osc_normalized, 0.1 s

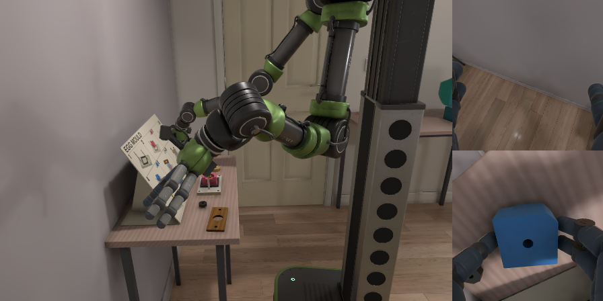R 691 -256 831, -2 0 -100, -94 34 2, 57, tips 0 -37 145, 12 36 146, -12 36 147. L 456 610 1085, 56 56 -61, 48 -82 -30, 126, tips 0 75 145, 12 -74 147, -12 -74 147. Camera 243 1057 1362, 16 -92 -35, -99 -16 -4

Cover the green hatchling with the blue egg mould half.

[0.000, 0.000, 0.000, 0.000, 0.000, 0.000, 0.43, 0.000, 0.078, -0.018, 0.000, -0.055, -0.012, 0.000, -0.055, -0.012, 0.000, 0.000, 0.000, 0.000, 0.000, 0.000, -1.00, 0.000, 0.000, 0.000, 0.000, 0.000, 0.000, 0.000, 0.000, 0.000]
